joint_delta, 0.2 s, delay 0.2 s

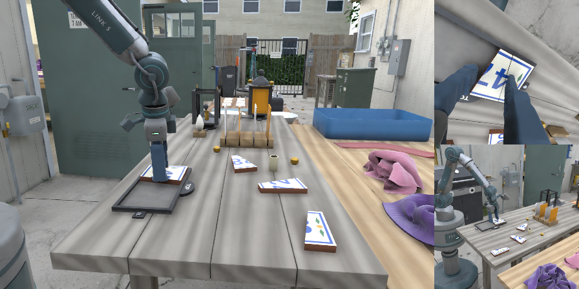R joints -32 17 121 20 37 7, 402 289 39, -1 23 -97, -17 96 23, 55. Torso joints 83. Base. Camera 586 -411 310, -5 96 -29, 100 5 0

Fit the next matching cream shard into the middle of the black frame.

R500465478387475358508
